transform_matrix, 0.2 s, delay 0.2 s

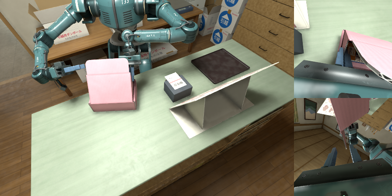R 495 -132 233, -16 98 15, -80 -4 -59, 40. L 483 106 135, 63 5 -77, 9 -100 1, 2. Base. Camera 1029 248 695, -60 -8 -80, -5 100 -6
right matrix: 0.573 -0.804 -0.159 0.495 0.211 -0.043 0.977 -0.132 -0.792 -0.593 0.145 0.233; gripper: 0.040
left matrix: 0.770 0.087 0.632 0.483 0.075 -0.996 0.046 0.106 0.634 0.012 -0.774 0.135; gripper: 0.002
base: 0.000 0.000 0.000

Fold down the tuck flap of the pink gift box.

right matrix: 0.616 -0.767 -0.180 0.486 0.220 -0.052 0.974 -0.107 -0.756 -0.640 0.137 0.229; gripper: 0.032
left matrix: 0.780 0.081 0.621 0.483 0.070 -0.997 0.042 0.105 0.622 0.010 -0.783 0.133; gripper: 0.000
